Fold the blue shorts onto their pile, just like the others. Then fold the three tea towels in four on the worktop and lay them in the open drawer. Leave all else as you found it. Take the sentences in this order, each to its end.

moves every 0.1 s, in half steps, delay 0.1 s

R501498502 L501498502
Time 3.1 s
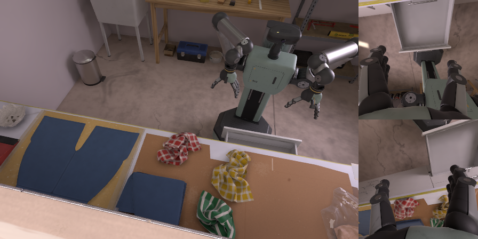C553 R570733482500600500592500462126t500425645i523574647m500574647r477574647e562670557 L667730442500600500408500539126t500576645i523426647m500426647r477426647e723668493

B501499500
B504496499
L501500502 B507492498
B511488497
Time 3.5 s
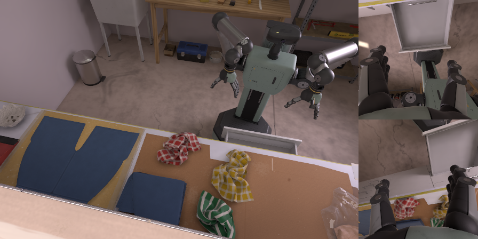C553 R569732481500600500592500462126t500425645i523574647m500574647r477574647e561669557 L666730441500600500408500539126t500576645i523426647m500426647r477426647e722668492

B515483496
B519479495
B522476494
B525473493
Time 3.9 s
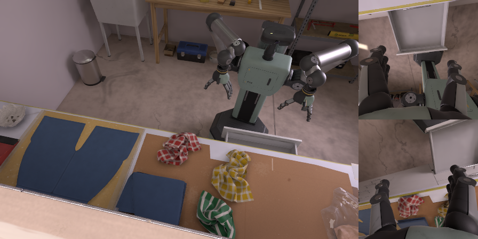C553 R558732479500600500592500460126t500425645i523574647m500574647r477574647e552669555 L654730438500600500408500540126t500576645i523426647m500426647r477426647e713668488

B528469492
B531466491
B534462490
B536459490
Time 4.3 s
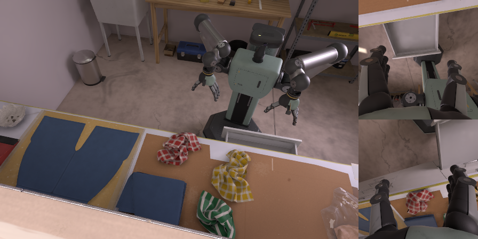C553 R538732475500600500591500458126t500425645i523574647m500574647r477574647e535669551 L633730431500600500409500542126t500576645i523426647m500426647r477426647e694668481

B539456489
B541455488
B543453488
B544451488
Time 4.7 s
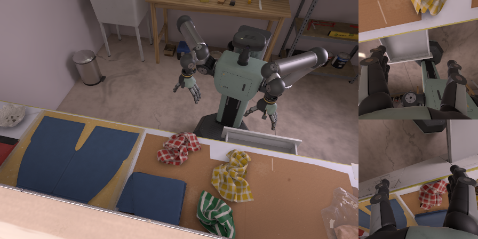C553 R509733471500600500589500455126t500425645i523574647m500574647r477574647e510669547 L603730424500600500411500546126t500576645i523426647m500426647r477426647e667668472

B546448487
B547447486
B548447487
B548447487
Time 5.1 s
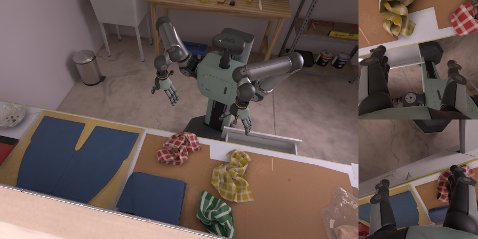C553 R477733468500600500587500451126t500425645i523574647m500574647r477574647e481669544 L569730417500600500413500549126t500576645i523426647m500426647r477426647e635668462

B549446486
B549445486
B549445486
B548446486
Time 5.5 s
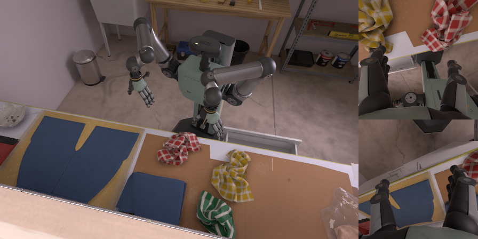C553 R438732465500600500585500447126t500425645i523574647m500574647r477574647e442669540 L528730409500600500415500553126t500576645i523426647m500426647r477426647e591668451

B548447486
B546448487
B545450488
B543452488
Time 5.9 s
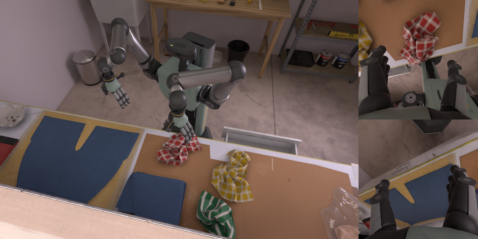C553 R405733464500600500583500444126t500425645i523574647m500574647r477574647e412669539 L492730405500600500417500556126t500576645i523426647m500426647r477426647e558668444

B542453488
B539456489
B538458489
B535462490
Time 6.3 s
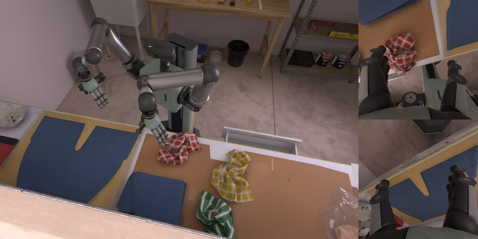C553 R377733464500600500581500441126t500425645i523574647m500574647r477574647e387669540 L462730403500600500420500559126t500576645i523426647m500426647r477426647e529668439

B532464491
B529467492
B526471493
B523476494
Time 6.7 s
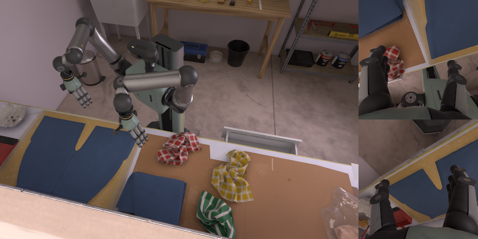C553 R358733465500600500579500439126t500425645i523574647m500574647r477574647e372669540 L441730402500600500421500561126t500576645i523426647m500426647r477426647e511668436

B520479494
B516482495
B513486497
B509490498
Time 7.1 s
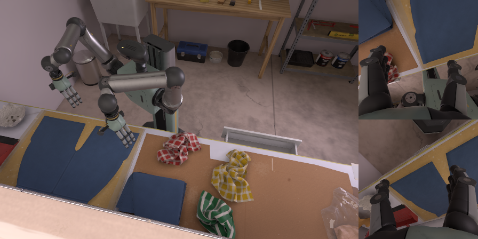C553 R344733466500600500578500438126t500425645i523574647m500574647r477574647e357669541 L426730401500600500422500562126t500576645i523426647m500426647r477426647e495668434

B505494498
hold
hold
hold
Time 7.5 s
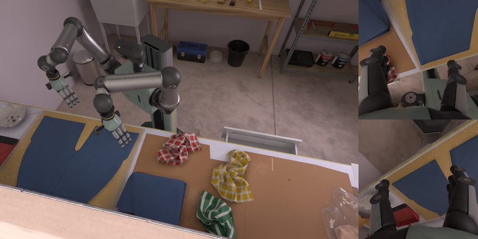C553 R342732466500600500578500438126t500425645i523574647m500574647r477574647e355669541 L424730401500600500422500563126t500576645i523426647m500426647r477426647e493668434

hold
hold
hold
hold
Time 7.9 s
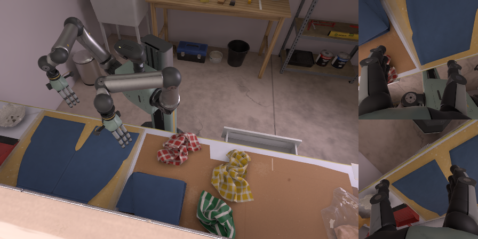C553 R342733466500600500578500438126t500425645i523574647m500574647r477574647e355669541 L424730401500600500422500563126t500576645i523426647m500426647r477426647e493668434

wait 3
R501500502 L501500502
Re489494499 Le503494489
hold
Re484490501 Le508490483
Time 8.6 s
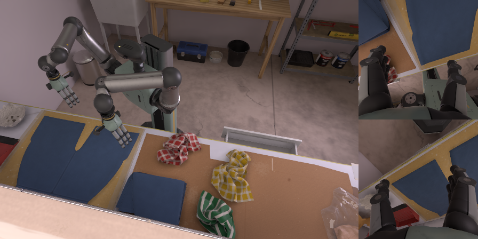C553 R342733466500600500578500438126t500425645i523574647m500574647r477574647e354669541 L424730401500600500422500563126t500576645i523426647m500426647r477426647e493667433

R502500501e482488503 Le508490479
Re480486502 Le508486479
Re480488502 Le508486479
Re478486502 L502500501e508484479
